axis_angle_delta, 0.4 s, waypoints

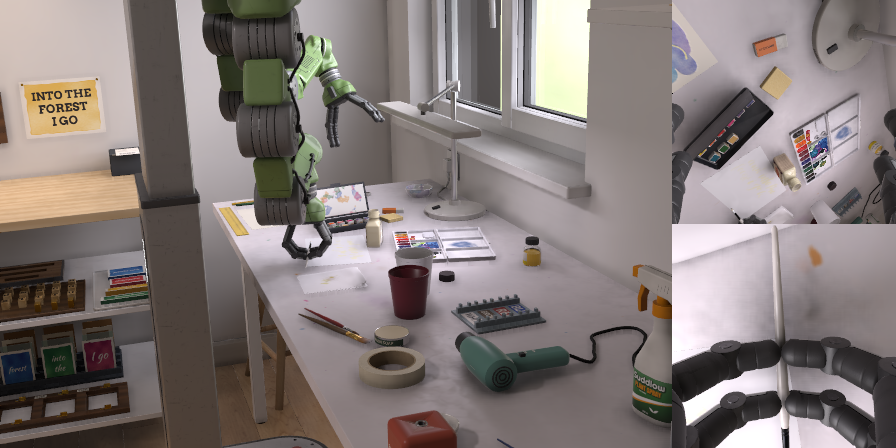R 200 113 17, 0 1 -100, -95 32 0, 0, tips 18 -9 130, 18 7 130, -18 8 130, -18 -10 130. L 447 512 237, 30 -40 -87, 75 -47 48, 126, tips 18 74 147, 18 -74 147, -18 -74 147, -18 74 147. Base. Camera -217 -1787 649, 24 93 -27, 96 -26 -5

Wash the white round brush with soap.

right position: 0.0 0.0 1.0; rotation: -0.52 0.58 0.63 0.3; thumb: 0.0 1.8 -1.3; index: 0.0 -2.7 -2.2; middle: 0.0 -2.7 -2.3; ring: 0.0 2.7 -2.2
left position: 0.0 0.0 0.0
base: 0.0 0.0 0.0
